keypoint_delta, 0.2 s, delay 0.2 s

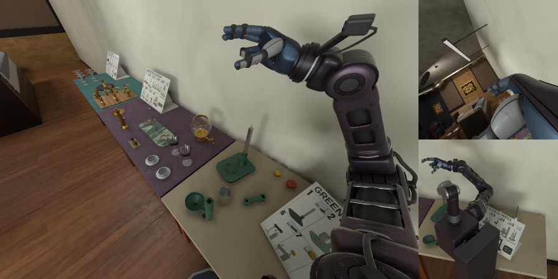R 46 62 318, -99 9 -12, -15 -34 93, 81, tips 13 -9 103, 20 88 104, 5 89 105, -9 34 56, -19 33 51. Base. Head -14 43. Camera 707, 0 68 73, 100 0 0

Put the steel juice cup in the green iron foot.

R484564532564558451497566430t500499500i500500500m500500500r500500501l500500500 B500500500
